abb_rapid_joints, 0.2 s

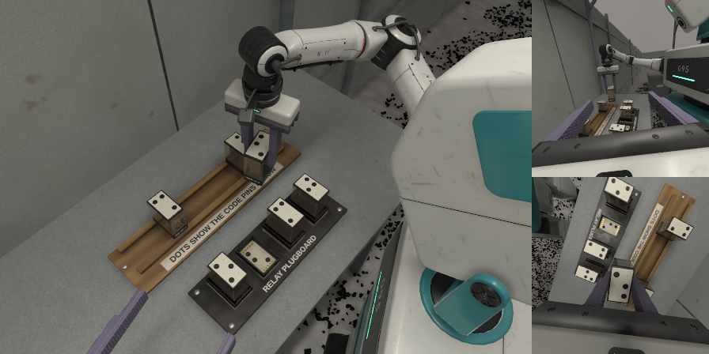R joints 104 57 -83 109 -77 105 -31, 416 -273 214, 0 -1 -100, 100 -10 0, 44. L joints 30 39 -3 110 128 -82 137, 384 114 322, -10 -99 -7, -99 9 5, 128. Torso joints 371. Base. Camera 236 230 878, 18 -55 -81, -94 -35 2
T_ROB_R: MoveAbsJ [103.5,57.4,-82.9,108.6,-77.1,105.3,-31.1], vmax, fine, tool0;
T_ROB_R: g_MoveTo 43.6;
T_ROB_L: MoveAbsJ [30.2,39.4,-3.2,110.4,127.9,-81.6,136.8], vmax, fine, tool0;
T_ROB_L: g_MoveTo 128.0;
Set_torso [370.7];
Set_base [0.0,0.0,0.0];

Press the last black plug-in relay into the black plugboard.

T_ROB_R: MoveAbsJ [101.8,53.3,-81.0,112.7,-76.4,104.2,-43.2], vmax, fine, tool0;
T_ROB_R: g_MoveTo 33.6;
T_ROB_L: MoveAbsJ [30.1,39.4,-3.1,110.4,127.9,-81.5,136.8], vmax, fine, tool0;
Set_base [-0.2,0.0,0.0];
